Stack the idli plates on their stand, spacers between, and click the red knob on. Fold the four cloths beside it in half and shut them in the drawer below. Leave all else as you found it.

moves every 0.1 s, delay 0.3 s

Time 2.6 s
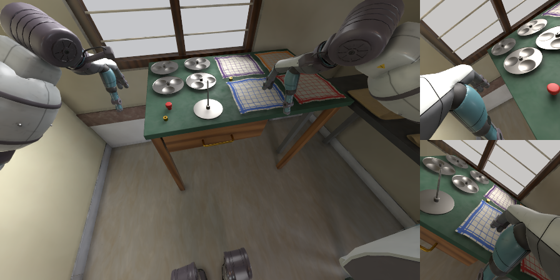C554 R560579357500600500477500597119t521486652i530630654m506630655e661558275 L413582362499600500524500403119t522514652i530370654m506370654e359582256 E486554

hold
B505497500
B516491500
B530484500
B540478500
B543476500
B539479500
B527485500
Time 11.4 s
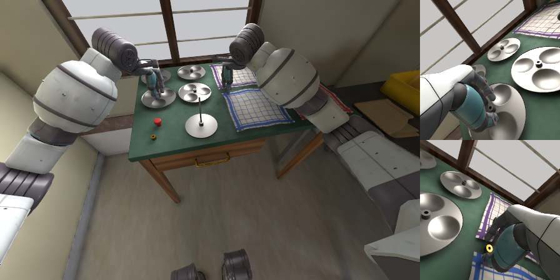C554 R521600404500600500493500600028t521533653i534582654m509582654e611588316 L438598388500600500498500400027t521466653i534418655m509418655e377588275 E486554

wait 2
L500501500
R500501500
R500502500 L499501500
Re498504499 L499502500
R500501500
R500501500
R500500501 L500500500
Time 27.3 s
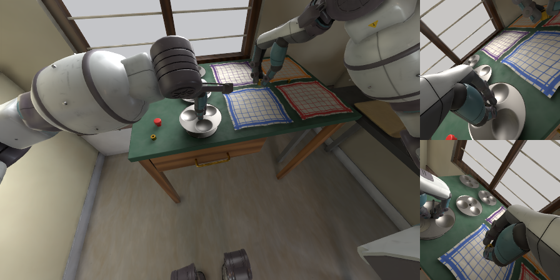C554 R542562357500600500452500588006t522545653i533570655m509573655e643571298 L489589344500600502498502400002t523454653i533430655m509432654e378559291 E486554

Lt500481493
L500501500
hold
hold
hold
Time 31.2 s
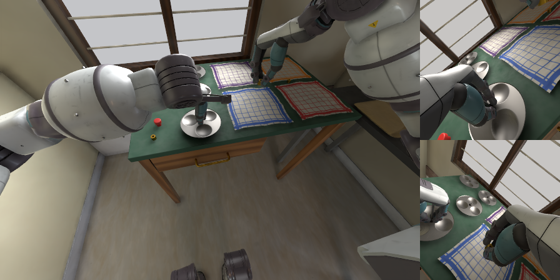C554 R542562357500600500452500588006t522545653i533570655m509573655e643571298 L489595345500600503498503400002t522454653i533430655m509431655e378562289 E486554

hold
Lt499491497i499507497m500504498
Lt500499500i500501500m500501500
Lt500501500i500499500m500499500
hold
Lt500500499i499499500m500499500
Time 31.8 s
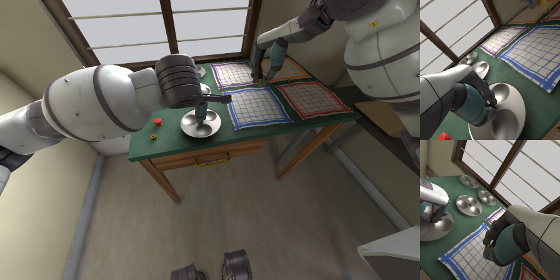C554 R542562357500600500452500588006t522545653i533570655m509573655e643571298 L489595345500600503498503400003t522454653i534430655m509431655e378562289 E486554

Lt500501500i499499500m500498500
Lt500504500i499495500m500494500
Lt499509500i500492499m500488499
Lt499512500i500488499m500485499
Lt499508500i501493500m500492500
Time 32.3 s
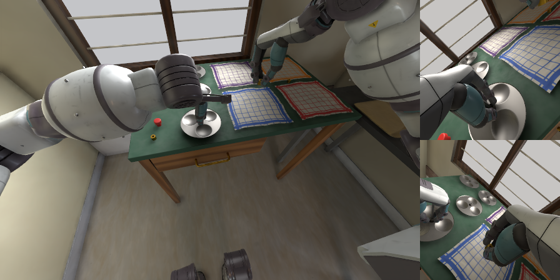C554 R542562357500600500452500588006t522545653i533570655m509573655e643571298 L489595345500600503498503400008t522457653i533427655m509429655e378562289 E486554

Lt500504500m500498500
Li500501500
Li500501500m500501500
hold
hold
hold
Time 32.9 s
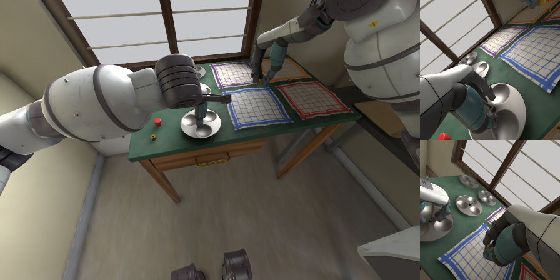C554 R542562357500600500452500588006t522545653i533570655m509573655e643571298 L489595345500600503498503400031t521468653i534417655m509416654e378562289 E486554

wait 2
L500493500t500501501
L500485500
L500475500t500499500
L500467500
L500461500e502475508
L501457500
L500456500
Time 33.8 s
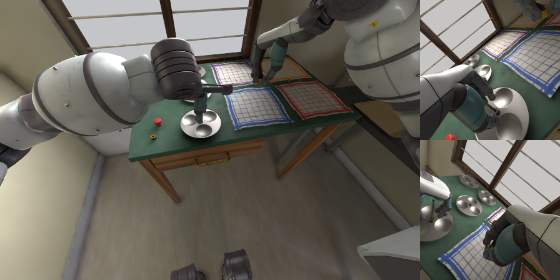C554 R542562357500600500452500588006t522545653i533570655m509573655e643571298 L489587345500600503498503400031t521468653i534417655m509416654e378559290 E486554

L499457501
L495461507e500475504
Rt501516494m500492496 L489468515e497478500
L481483524
L476498531499500500500
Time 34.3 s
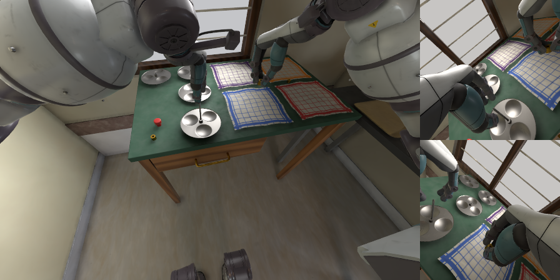C554 R542562357500600500452500588006t522545653i533570655m509573655e643571298 L489565345500600503498503400030t521467653i534417655m509416654e380547295 E486554

L473506535
L473507535
L473507534e490503491
L473507534e491502492
L473507534e494503494
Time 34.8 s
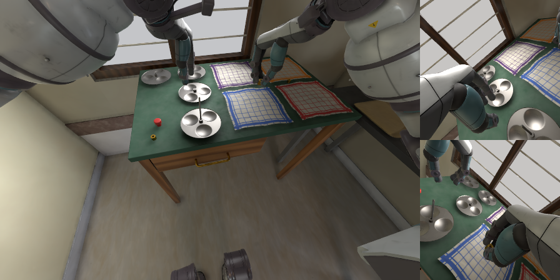C554 R542562357500600500452500588006t521545653i533570655m509573655e643571298 L477560360500600501498501400030t521467653i534417655m509416654e377543292 E486554

L473507534500500500500e496503496
L473507534e497503497
L474507534e498503498
L474507534e499501499
L474507534
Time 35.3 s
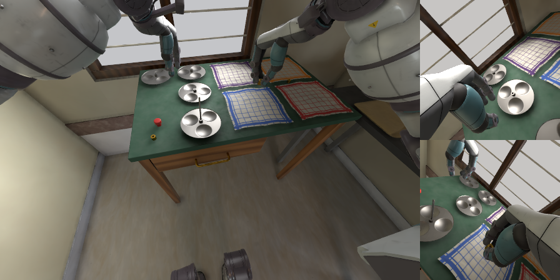C554 R542562357500600500452500588006t521545653i533570655m509573655e643570298 L463563378500600500498500400030t521467653i534417655m509416654e373544289 E486554

L474507534
L474507534
L473507534500500500500
L474507534
L475509534e508498507
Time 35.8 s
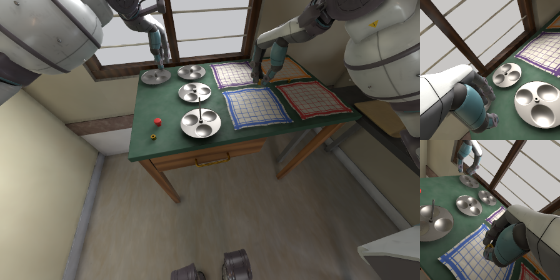C554 R542562357500600500452500588006t521545653i533570655m509573655e643570298 L448567396500600500498500400030t521467653i534417655m509416654e373545289 E486554

L476512534
L478517532
L482524530
L485529529501500501500
L486530528
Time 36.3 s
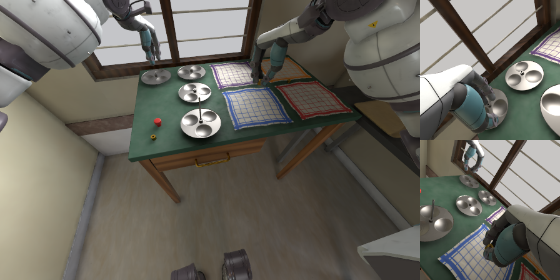C554 R542562357500600500452500588006t521545653i533570655m509573655e643571298 L434572415500600499498499400030t521467653i534417655m509416654e377546293 E486554

L489527525
L491522521e512504507
L493516515
L495510509
L499506504
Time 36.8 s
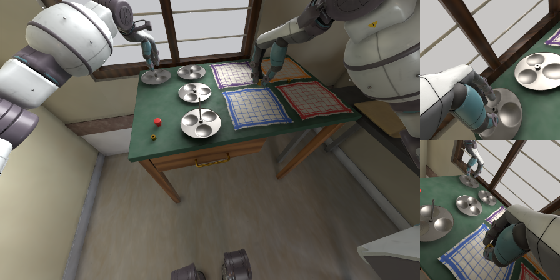C554 R542562357500600500452500588006t521545653i533570655m509573655e643571298 L426587429500600499497499400030t521467653i534417655m509416654e385551298 E486554

hold
hold
hold
Lt500498500i500501500m500502500
L500501500t500497500i500502500m500501500
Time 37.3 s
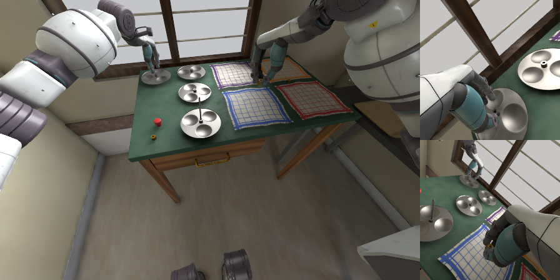C554 R542562357500600500452500588006t521545653i533570655m509573655e643571298 L425591433500600500498500400030t521467653i534417655m509416654e388552299 E486554

L499502500t500499500i500501500
L499504500m500501500
L499505500
L500506500
L500505500
L500506500
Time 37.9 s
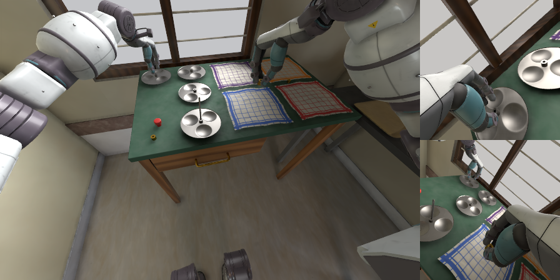C554 R542562357500600500452500588006t521545653i533570655m509573655e643571298 L424592433500600500498500400027t521466653i534418655m509418654e388552299 E486554

L499506500
L499506499
L499505499
L500505500
L500504500
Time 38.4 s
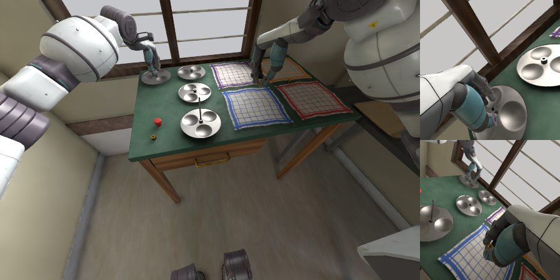C554 R542562357500600500452500588006t521545653i533570655m509573655e643571298 L424595433500600500498500400027t521466653i534418655m509418654e388554299 E486554

hold
L500502500
L500502500
L500502500
Rt502516495 L500502500
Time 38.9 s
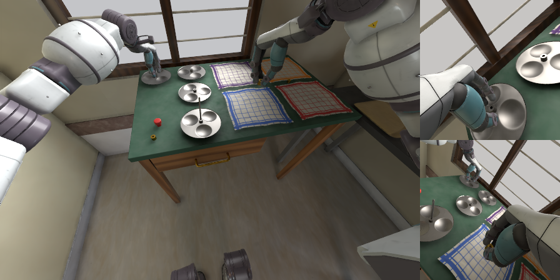C554 R542562357500600500452500588006t521545653i533570655m509573655e643571298 L424597432500600500498500400027t521466653i534418655m509418654e388555299 E486554

hold
L500501500
L500501500
L500502500
hold
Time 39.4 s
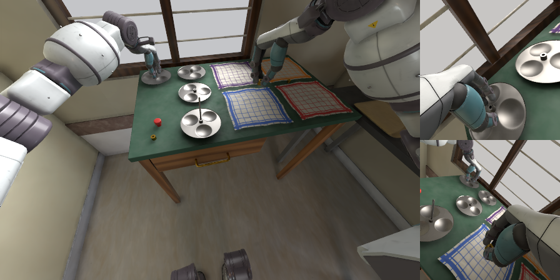C554 R542562357500600500452500588006t522545653i533570655m509573655e643571298 L424598432500600500498500400027t521466653i534418655m509418654e388556299 E486554

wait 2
Lt500499500i500502500m500501500
Lt500496500i500505500m500505500
L500500500t500495500i500505500
Lt500495500i500505500m500505500
Lt500496500i500505500m500505500
Lt500496500i500506500m500505500
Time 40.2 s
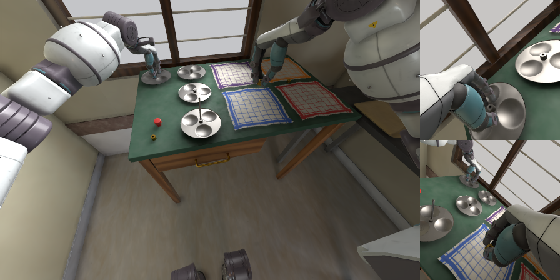C554 R542562357500600500452500588006t522545653i533570655m509573655e643571298 L424599432500600500498500400022t521464653i534422655m509421654e388556299 E486554

Lt500495500i500506500m500505500
Lt500495500i500506500m500505500
Lt500495500i500501500m501500500
Lt500497499i499503499m500502499
Lt501489496i498507497m500506497
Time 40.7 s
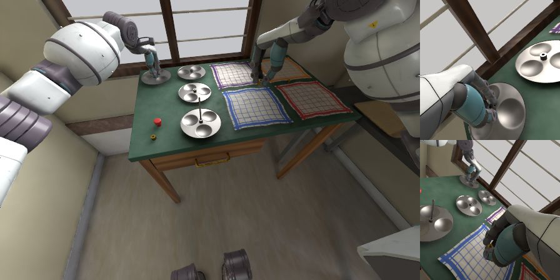C554 R542562357500600500452500588006t522545653i533570655m509573655e643571298 L424598432500600500498500400008t522457653i534429655m509429655e388556299 E486554

Lt502482493i498511496m499510495
Lt502480493i498511496m499510495
Lt502480493i498511496
hold
hold
hold
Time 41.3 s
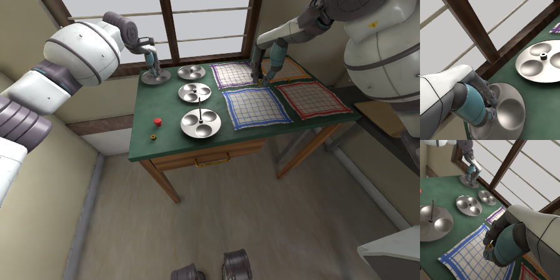C554 R542562357500600500452500588006t522545653i533570655m509573655e643571298 L424599432500600500498500400003t522455653i534431655m509430654e388556298 E486554

hold
hold
hold
R498500499 L500495500
R495500499 L500489500
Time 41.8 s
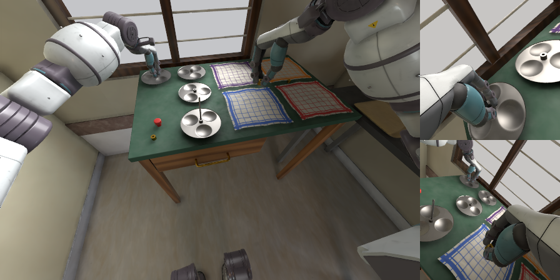C554 R542562357500600500452500588006t522545653i533570655m509573655e643571298 L424599432500600500498500400002t522454653i534432655m509431654e388556298 E486554

R491500498 L500480500
R488499497 L500473499e498485502
R486499496 L500468496e495483500
R485499496 L500468491e492486497
R484500496 L501473483e486490492
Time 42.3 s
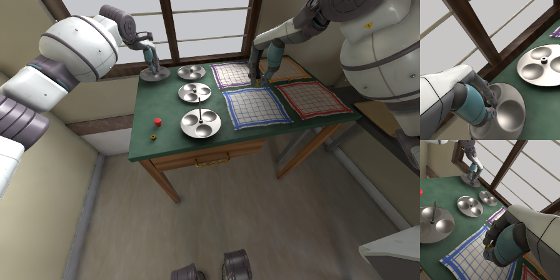C554 R539562357500600500452500588006t522545653i533570655m509573655e641571299 L424593432500600500498500400002t522454653i535431655m509431654e388554299 E486554

R484499496 L502478476
R484500496e492495510 L501484471
R484500496e497488509 L502487469
R485499496t503517494i498492497e495491509 L502489468
R485499496t503516495m500492497 L502490467
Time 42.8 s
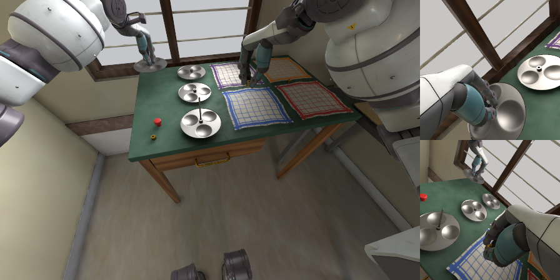C554 R531562355500600500452500588006t522545653i533570655m509573655e635573306 L425579424499600500498500400002t522454653i535431655m509431654e382548296 E486554

R485500496 L502490468
R485500496 L502492468
R484500496e491495510 L502491468
R484499496e495487510 L502490467
R485499496t502518494m499492497e493490510 L503490467e483495483
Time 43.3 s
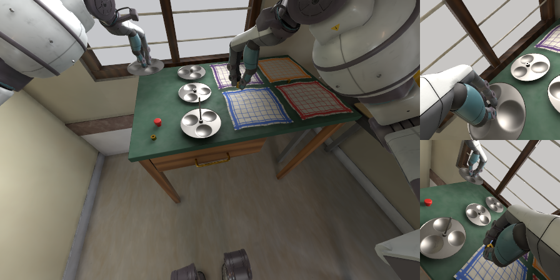C554 R522562353500600500452500588006t522545653i533570655m510573655e630570311 L426573407499600501498501400002t522454653i535431655m509431654e370548286 E486554

R485499496t502517495 L503491467
R484500496 L503492468i497512495m500508497
R485500496t502516495 L503493468
R485500496e490493509 L504494467
R485499496e494486508 L505494467
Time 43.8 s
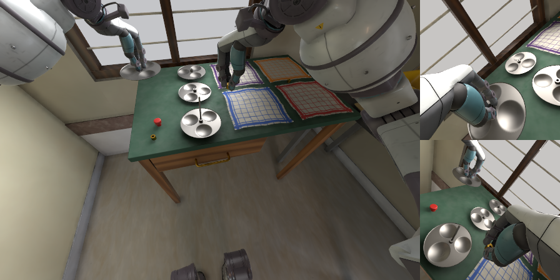C554 R514561351500600500452500588006t522545653i533570655m509573655e625567317 L427568389499600501498501400002t522454653i535431655m509431654e361546276 E486554

R485499496t502517494e492489509 L505493467
R484500496t502516495 L504493467
R484500496 L504494467e489496484
R485500496 L504494468e489494484
R485500496e489493508 L505494467e490495485
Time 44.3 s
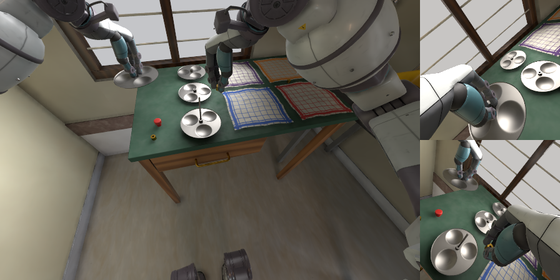C554 R506561349500600500452500588006t522545653i533570655m509573656e619563322 L430564372499600501498501400002t521454653i535432654m509431654e354546267 E486554

R485501496e493486508 L504494467e491497485
R485501496t502517494e492488508 L504493468e492496484
R485503496t502516495 L504494468e492496486
R487504497 L504494472e493496488
R490504497 L504495477e494497490
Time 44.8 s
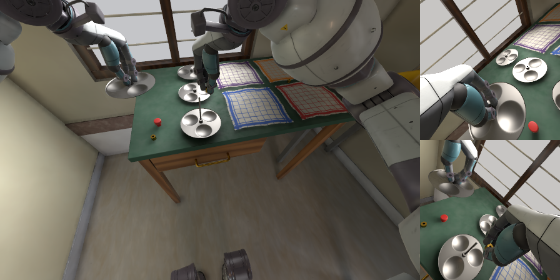C554 R497562347500600500452500588006t522545653i533570655m509573655e613561327 L432561354499600501498501400002t521454653i535432654m509431654e348544258 E486554

R492503498 L503497483e496496492
R495502499 L501498488e498498495
L501499494e499500498
R499501500
hold
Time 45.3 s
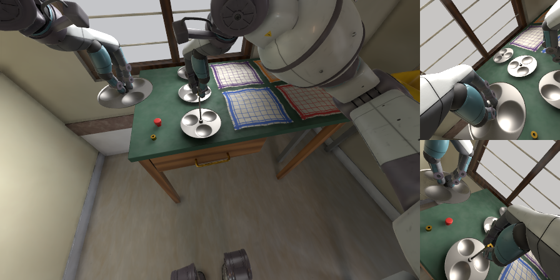C554 R491564345500600500452500588006t522545653i533570655m509573655e607561330 L434559341499600501498501400002t521454653i535432654m509431654e345543252 E486554

Lt504481493m499508496
hold
R500502500
R499504500
R499505500
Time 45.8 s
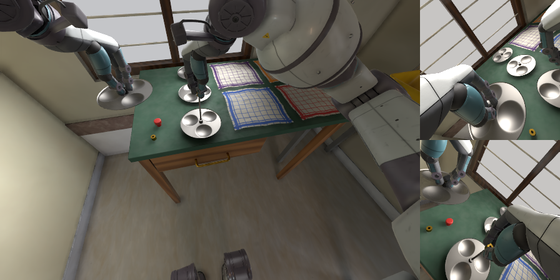C554 R491564345500600500452500588006t522545653i533570655m509573655e607561330 L434559340499600500498500400002t522454653i535432654m509431654e345543251 E486554

R499505500
R500504500
R500504500
R500503500
R500503500
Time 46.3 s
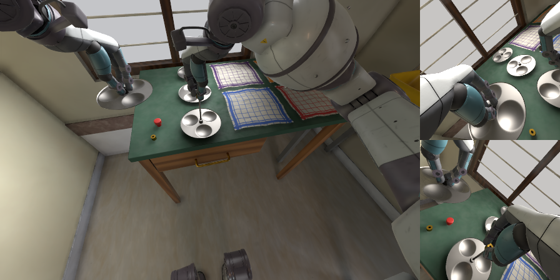C554 R491566345500600500452500588006t522545653i533570655m509573655e607562329 L434559340499600500498500400002t522454653i535432654m509431654e345543251 E486554

R500504500t501518493m499491496
R500504499t501516494i499492497m500492496
R500503499m500492497
R500503500
R500504500t502518494i498491497m499491496
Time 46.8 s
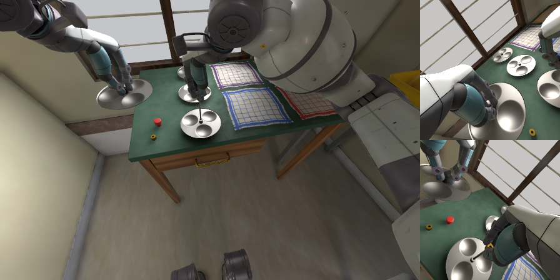C554 R491568345500600500452500588006t522546653i533570655m509574655e607563329 L434559340499600500498500400002t522454653i535432654m509431654e345543251 E486554

R500505499t502516495i498492497m499491496
R500506499t502515495
R500506500
R500506500t502518494i498491497m500490496
R500505499t502516495i498492497m500491497
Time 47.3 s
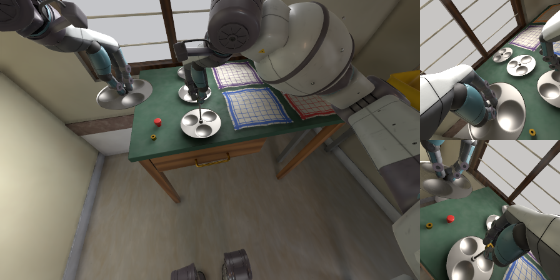C554 R491570345500600500452500588006t522546653i534570655m509574655e608564328 L434559340499600500498500400002t522454653i535432654m509431654e345543251 E486554

R500505499
R500506500
R500506500t502518494i498491497m499490496
R500506499t502520493i498490496m499489495
R500506499t502516495i498492497m499491496
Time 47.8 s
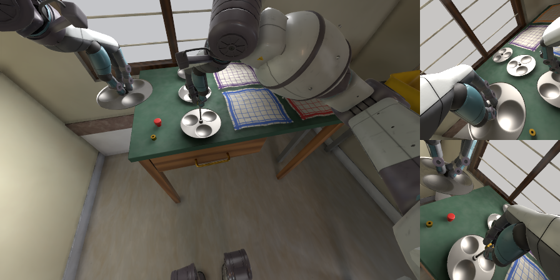C554 R491573345500600500452500588006t521546653i533570655m510574656e609566327 L434559340499600500498500400002t522454653i535432654m509431654e345543251 E486554

R500506499
R499505499t502518494i498491497m499490496
R499505500t502516494i499492497m499492496
R500506500t502518494m499490496
R500506499t502516495m500491497
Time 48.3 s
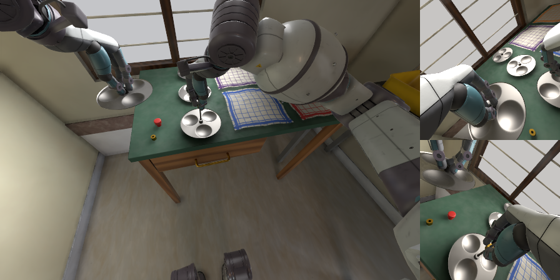C554 R491577345500600500452500588006t521545653i533570654m509574655e610567326 L434559340499600500498500400002t522454653i535432654m509431654e345543251 E486554

R500505499
R500505500i498492497m500491496
R500499500t503519493i498491496m499489495
Rt503520493
hold
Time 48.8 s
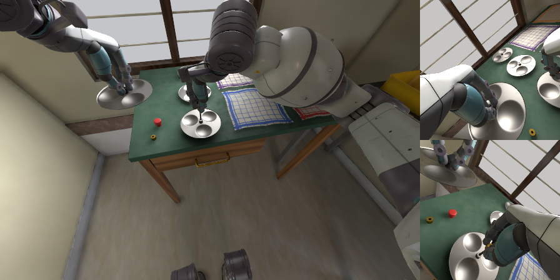C554 R491580345500600500452500588006t521546653i534570654m510574656e610569325 L434559340499600500498500400002t522454653i535432654m509431654e345543251 E486554

hold
hold
hold
Rt502515495i498493498m500491497
R500502500
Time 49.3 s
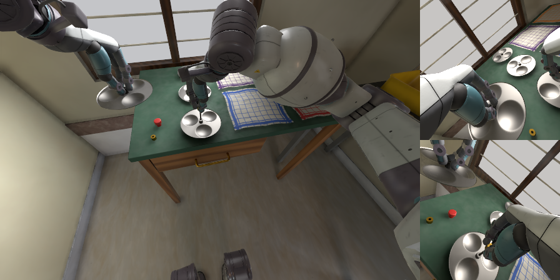C554 R491579345500600500452500588005t522546653i534569654m509574655e610569325 L434559340499600500498500400002t522454653i535432654m509431654e345543251 E486554

R500505500
R500506500t502518494i498491497m499490496
R500506499t502516495i498492497m499491496
R500506499 Li496513495
R500506500
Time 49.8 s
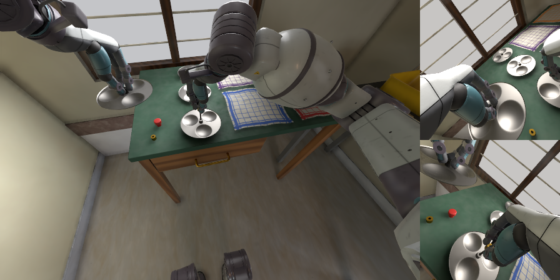C554 R491580346500600500452500588006t522546653i534570655m510574656e611569325 L434559340499600500498500400002t522454653i535432654m509431654e345543252 E486554

R500505500t502517494m499491496
R500505500t502516494
R500506500
R500506500
R500506499
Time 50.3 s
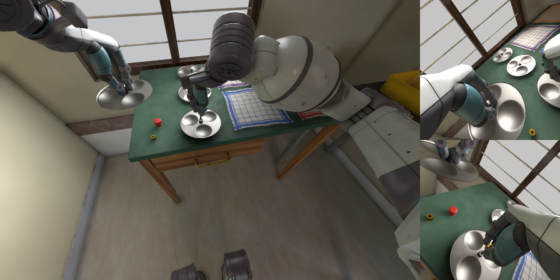C554 R491583345500600500452500588006t522546653i534570654m509574656e611571324 L434559340499600500498500400002t522454653i534431655m509431654e345543251 E486554

R500506499
R500506500
R500505500
R500505500
R499505500
